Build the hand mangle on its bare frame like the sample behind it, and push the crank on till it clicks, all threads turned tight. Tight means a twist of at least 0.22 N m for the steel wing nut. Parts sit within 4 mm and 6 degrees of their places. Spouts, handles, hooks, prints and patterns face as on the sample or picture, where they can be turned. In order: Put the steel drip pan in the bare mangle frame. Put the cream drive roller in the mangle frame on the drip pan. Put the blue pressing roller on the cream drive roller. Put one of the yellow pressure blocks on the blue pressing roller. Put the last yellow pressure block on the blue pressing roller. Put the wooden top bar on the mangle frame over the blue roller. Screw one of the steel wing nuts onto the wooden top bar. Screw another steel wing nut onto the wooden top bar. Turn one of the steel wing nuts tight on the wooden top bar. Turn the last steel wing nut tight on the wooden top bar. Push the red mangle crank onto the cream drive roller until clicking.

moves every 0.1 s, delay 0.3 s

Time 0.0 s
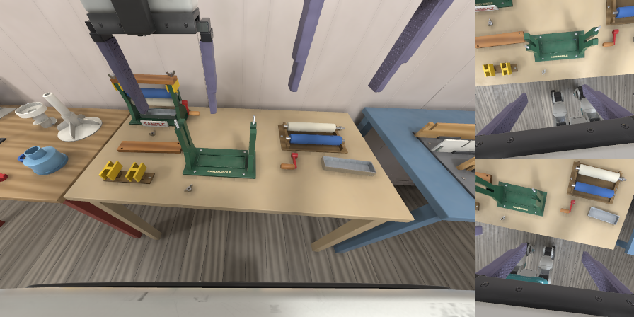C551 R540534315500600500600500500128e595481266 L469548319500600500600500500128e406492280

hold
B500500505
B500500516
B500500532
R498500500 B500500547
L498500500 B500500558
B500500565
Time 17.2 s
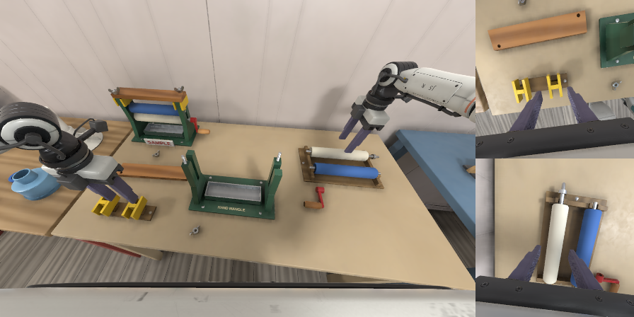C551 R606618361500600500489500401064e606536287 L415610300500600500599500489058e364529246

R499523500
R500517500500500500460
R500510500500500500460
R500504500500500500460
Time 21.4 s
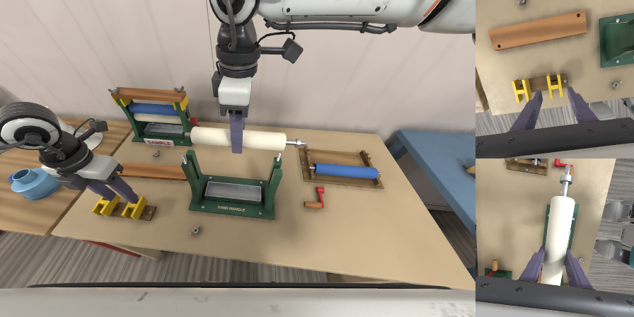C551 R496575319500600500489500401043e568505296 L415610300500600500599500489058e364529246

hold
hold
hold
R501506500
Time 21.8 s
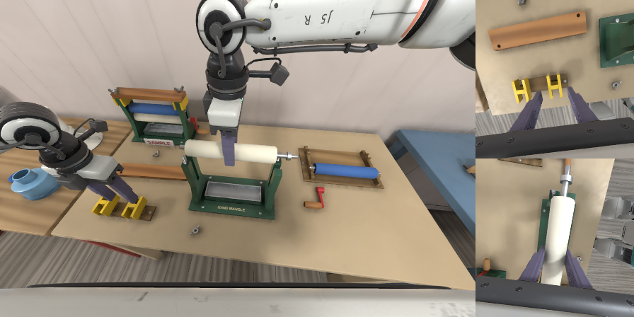C551 R495581316500600500489500401043e567507297 L415610300500600500599500489058e364529246

R501514500
R501517499
R501515499
R500514500
R500514500
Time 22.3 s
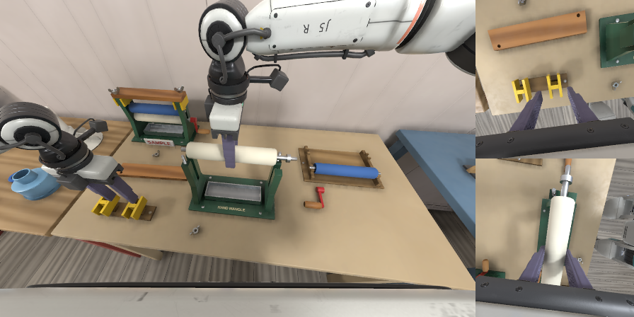C551 R495585316500600500489500401043e567509298 L415610300500600500599500489058e364529246

R500519500
R500525500
R500532499e496512504
R500535499
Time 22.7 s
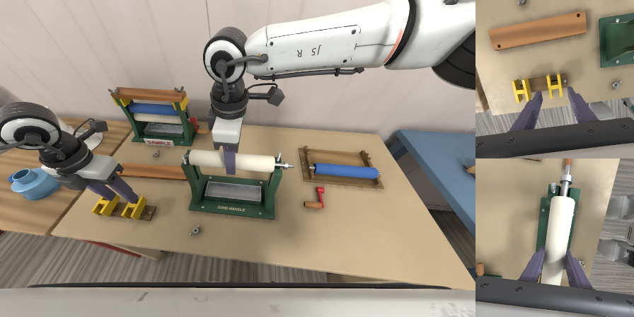C551 R495592316500600500489500401043e567513299 L415610300500600500599500489058e364529246

R500536500
R500534500
R500526500
R500516500
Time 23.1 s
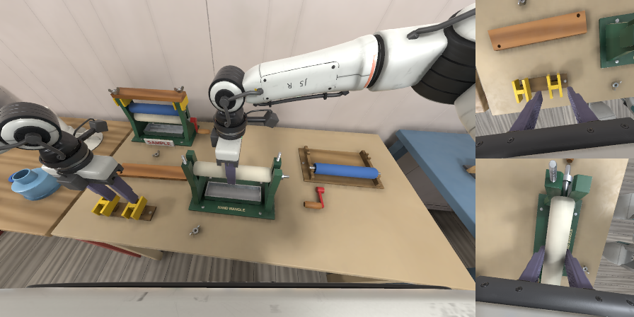C551 R495607316500600500489500401043e566520301 L415610300500600500599500489058e364529246

R500506500
hold
hold
R500500500500500500521
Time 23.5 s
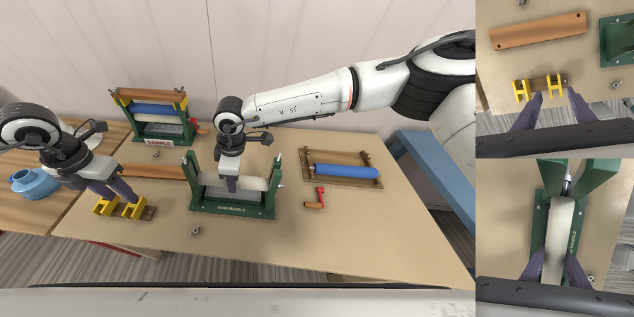C551 R495618316500600500489500401043e565525302 L415610300500600500599500489058e364529246

hold
hold
hold
hold
R500499499
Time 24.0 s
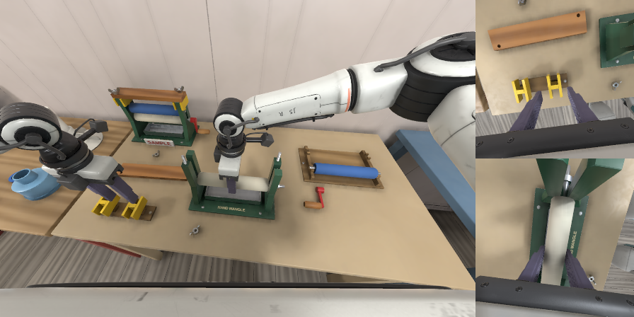C551 R495618316500600500489500401063e565525302 L415610300500600500599500489058e364529246

R500492499
R500483500
R500475500
R501469500
R507463500
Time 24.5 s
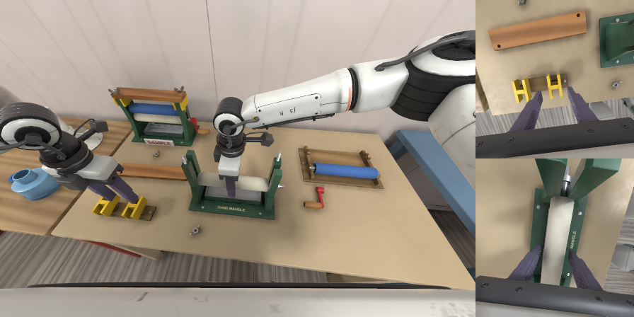C551 R495615316500600500489500401064e565523302 L415610300500600500599500489058e364529246

R515460501
R525461502
R534464502e532480487
R541468503
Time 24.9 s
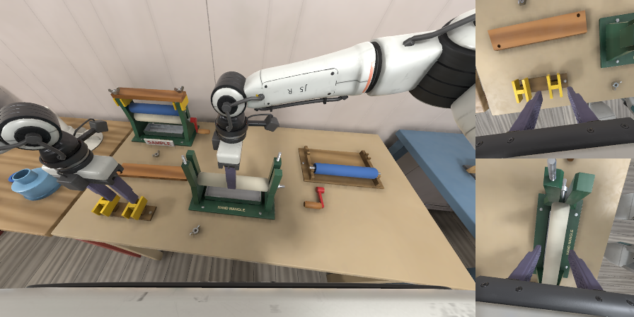C551 R497601316500600500489500401064e570515299 L415610300500600500599500489058e364529246

R544472503
R547480504
R549489506
R551499507
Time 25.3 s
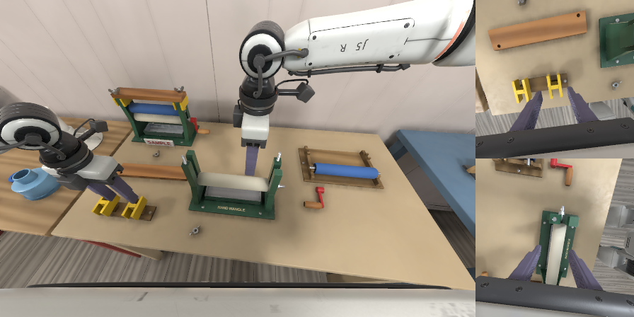C551 R513585318499600501489501401064e586508293 L415610300500600500599500489058e364529246

R551507508e534508481
R549513510e531510481
R548516511e528513482
R548519512e524513483
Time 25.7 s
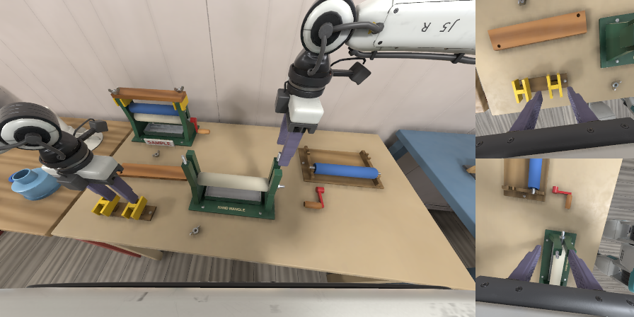C551 R534582320499600500489500401064e603511284 L415610300500600500599500489058e364529246

R547521512e521514484
R546521513
R546521513
R546522513
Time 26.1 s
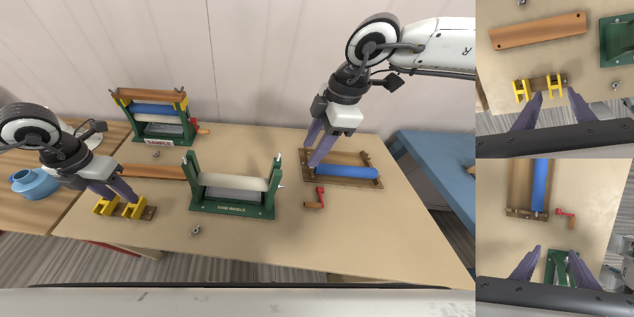C551 R555589325499600500489500401064e615517276 L415610300500600500599500489058e364529246

R546522513
R546522513
R545522513
R544521512e505506494
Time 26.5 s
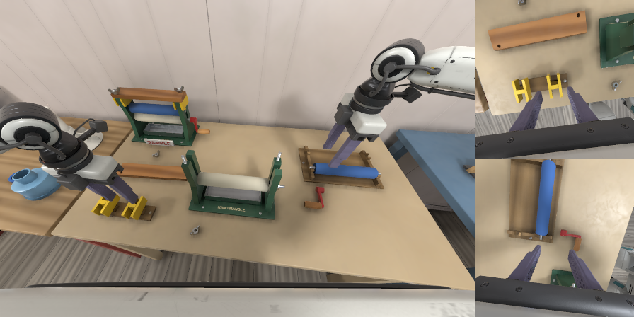C551 R576599331499600500489500401064e621523270 L415610300500600500599500489058e364529246

R541520512
R532515510
R521510506
R510504503
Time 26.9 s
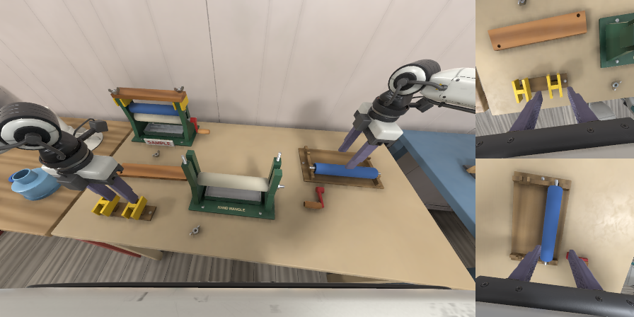C551 R595608336499600500489500401064e624527268 L415610300500600500599500489058e364529246

R503501501
hold
hold
R500507500
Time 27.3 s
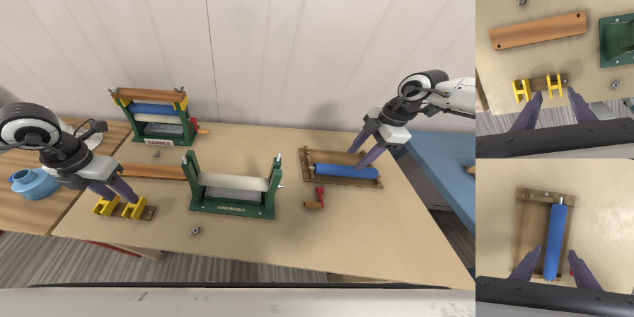C551 R603612339500600500489500401064e624529268 L415610300500600500599500489058e364529246

R500515500
R499525500
R499531500
R500532500
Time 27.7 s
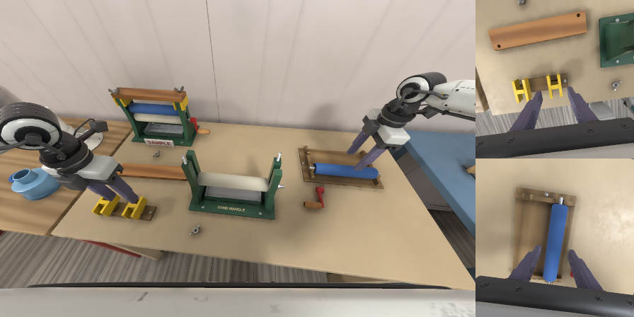C551 R603615339500600500489500401064e624530268 L415610300500600500599500489058e364529246

R500528500
R499523500
R500517501500500500460
R501510501500500500460
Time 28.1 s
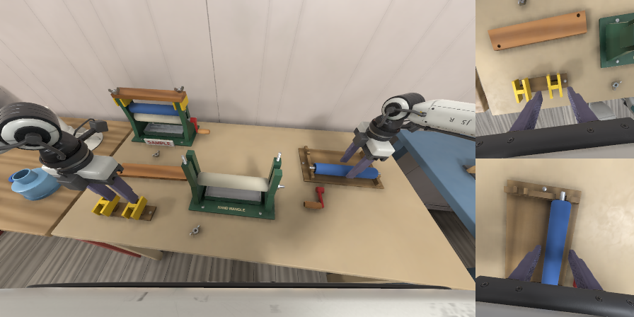C551 R603629338500600500489500401064e622535271 L415610300500600500599500489058e364529246

R500504500501500500460
hold
R500499500500500500460
R500500500500500500460
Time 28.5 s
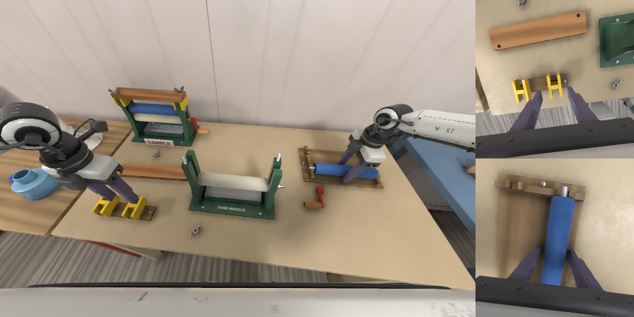C551 R603634339500600500489500401062e621537272 L415610300500600500599500489058e364529246

R500500500500500500490
R500500500500500500490
R500500500500500500490
hold
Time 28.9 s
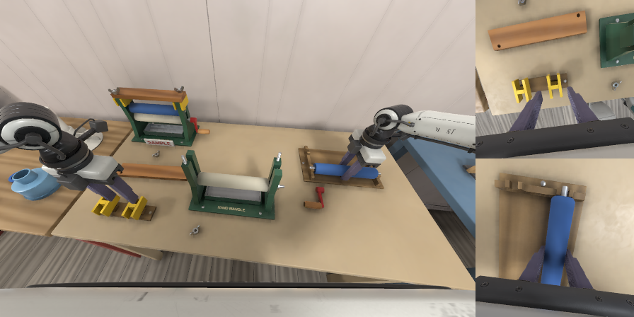C551 R603634339500600500489500401043e622537272 L415610300500600500599500489058e364529246

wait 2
R500490500
R499479500
R492468500
R483461497e501482498
R471459495
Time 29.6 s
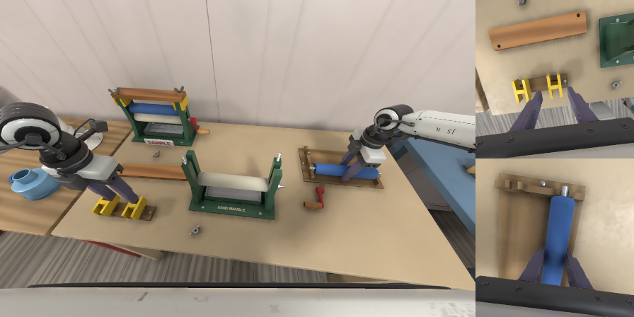C551 R603631338500600500489500401043e622535270 L415610300500600500599500489058e364529246

R463460493
R459462492
R459462492
R459462491
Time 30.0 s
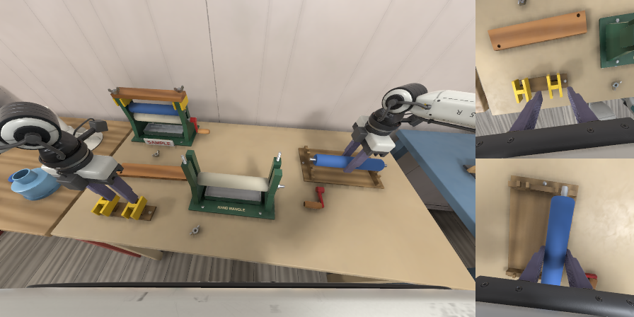C551 R594615337500600501489501401043e622528270 L415610300500600500599500489058e364529246

R459462491
R458463490
R458464489e484479512
R457465488
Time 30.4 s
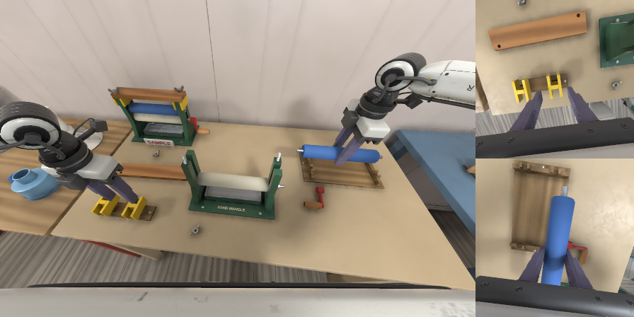C551 R576599333500600501489501401043e619522273 L415610300500600500599500489058e364529246

R457466486
R456469483
R455472482
R453476480
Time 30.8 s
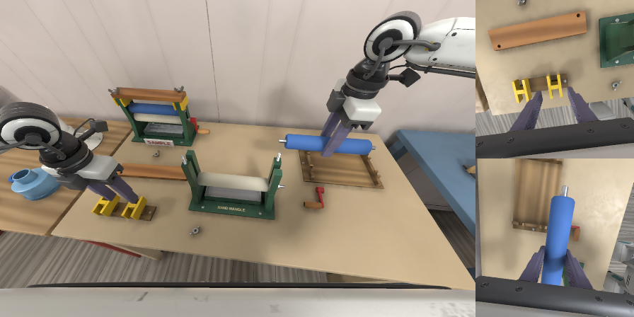C551 R557584328500600501489501401043e612513278 L415610300500600500599500489058e364529246

R452481479e472481512
R451488481e468483514
R449496484e464488516
R447505491e459494519
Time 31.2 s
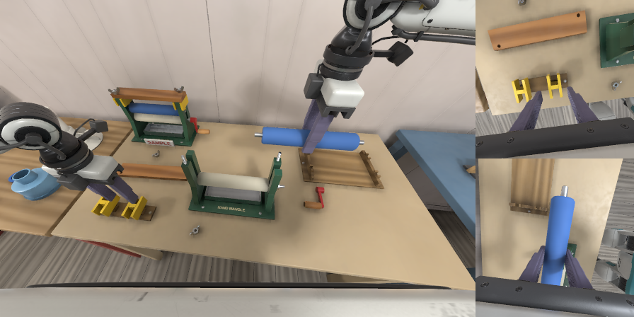C551 R537573320500600501489501401043e601505283 L415610300500600500599500489058e364529246

R447511498e455499519
R448515503e454503518
R452517505e456507515
R463514506e465507511
